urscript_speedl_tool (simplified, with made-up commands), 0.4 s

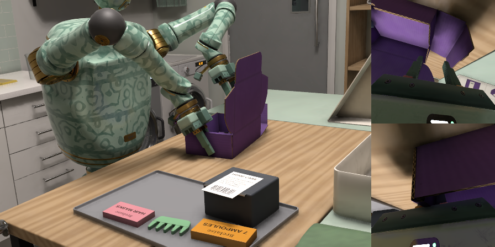R 50 437 1287, 45 86 -25, 49 0 87, 13. L 151 342 1517, 40 85 -35, 51 11 85, 50. Base. Camera 459, -2 26 96, 100 6 0

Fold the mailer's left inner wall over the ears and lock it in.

right: speedl(in_tool([0.000, 0.000, 0.000, 0.00, 0.00, 0.00]), a=5)
right: rq_move(225)
left: speedl(in_tool([-0.050, 0.160, -0.014, 0.62, 0.37, -0.67]), a=5)
left: rq_move(138)
set_base([0.000, 0.000, 0.000])
